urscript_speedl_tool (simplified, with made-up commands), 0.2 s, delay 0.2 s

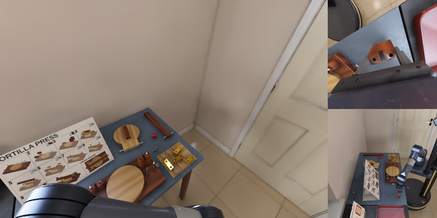R -463 660 31, 0 100 0, -89 0 -47, 69. Base. Camera 1566, 0 61 79, 100 0 0

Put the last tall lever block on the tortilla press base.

speedl(in_tool([-0.036, -0.208, -0.086, 0.03, -0.02, -0.07]), a=5)
rq_move(118)
set_base([0.000, 0.000, 0.00])
